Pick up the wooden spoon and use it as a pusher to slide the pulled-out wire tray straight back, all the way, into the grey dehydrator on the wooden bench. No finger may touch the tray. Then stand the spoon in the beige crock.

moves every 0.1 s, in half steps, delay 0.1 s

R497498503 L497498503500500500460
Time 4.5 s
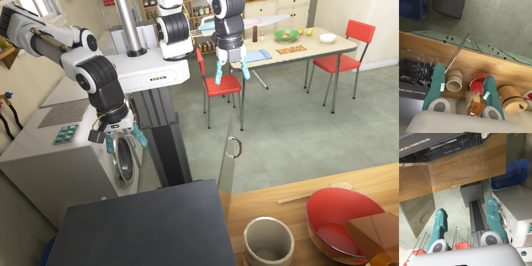C537 R440593365500600500401500486072e380522413 L513577410500600500599500514072e476487469

R489496503 L503502500499504499460
R475492507 L511510497498508496460
R449488511 L525522493498516490500
R426482516 L538534489498524487460
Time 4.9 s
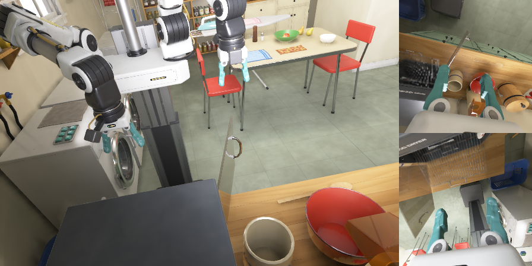C537 R437593365500600500401500486072e378522413 L515579410501600500599499510046e477487468

R406478519 L548538487498530485475
R395476520 L555540485501534484500
R389476523 L556538484501538484500
R388474522 L559536483504538484500
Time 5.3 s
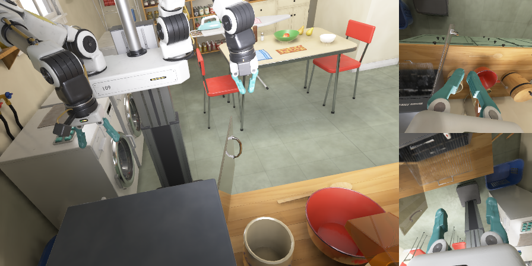C537 R419589368500600499401500486072e365515419 L524587406510599498599489489006e481490462

R389474523e439466555 L559534486505538486500
R390474521e444468557 L558532488505538486500
R399476521e453474554 L558530488505538486500
R412478519 L556526486507538487500
